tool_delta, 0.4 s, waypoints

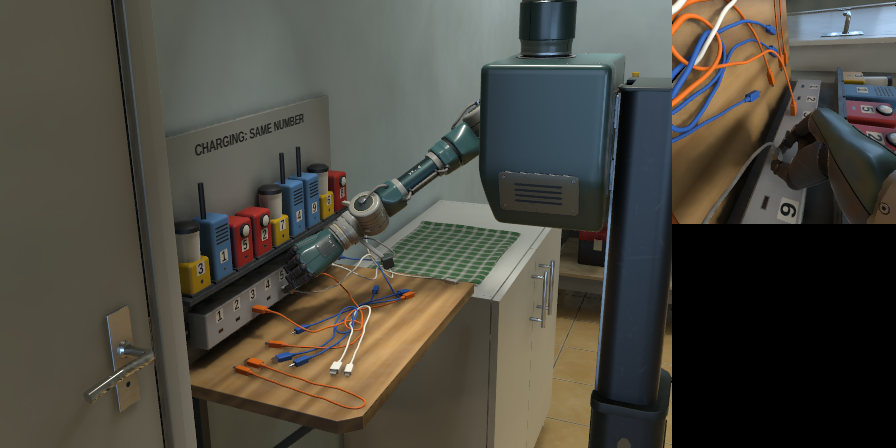R -113 559 1397, -67 67 31, -44 -2 -90, 4, tips 17 34 124, 16 59 126, 6 45 63, -10 43 56, -22 42 51. Base. Camera 625, -1 29 96, 100 3 0

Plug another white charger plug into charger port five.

R499500501501499500504t501497500i500503500m500500500r500500500l501499500 B500500500
